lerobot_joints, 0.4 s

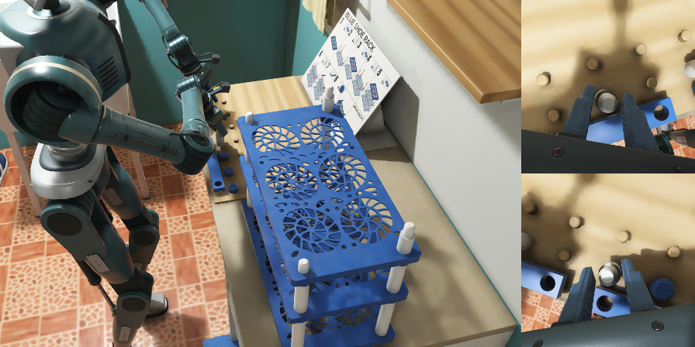R joints 56 -5 -96 87 -146 73 60, 362 171 67, 33 26 -91, 62 -78 0, 31. L joints 74 81 -121 126 -148 37 52, 342 310 67, 40 -15 -91, -37 -93 -1, 30. Torso joints 487. Base. Camera 390 -1112 1086, 5 73 -69, 100 -8 -1
{"right_j1.pos": 55.5, "right_j2.pos": -5.1, "right_j3.pos": -95.7, "right_j4.pos": 86.6, "right_j5.pos": -145.6, "right_j6.pos": 73.2, "right_j7.pos": 60.1, "right_grip.pos": 28, "left_j1.pos": 74.1, "left_j2.pos": 80.8, "left_j3.pos": -120.8, "left_j4.pos": 125.7, "left_j5.pos": -147.9, "left_j6.pos": 37.4, "left_j7.pos": 51.7, "left_grip.pos": 27, "t1.pos": 486.9, "forward.pos": 0.0, "left.pos": 0.0, "turn_left.pos": 0.0}

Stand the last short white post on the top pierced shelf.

{"right_j1.pos": 55.5, "right_j2.pos": -5.1, "right_j3.pos": -95.8, "right_j4.pos": 86.7, "right_j5.pos": -145.6, "right_j6.pos": 73.2, "right_j7.pos": 60.1, "right_grip.pos": 0, "left_j1.pos": 74.0, "left_j2.pos": 80.9, "left_j3.pos": -120.9, "left_j4.pos": 125.7, "left_j5.pos": -148.1, "left_j6.pos": 37.4, "left_j7.pos": 51.8, "left_grip.pos": 0, "t1.pos": 486.9, "forward.pos": -0.2, "left.pos": 0.1, "turn_left.pos": 0.0}
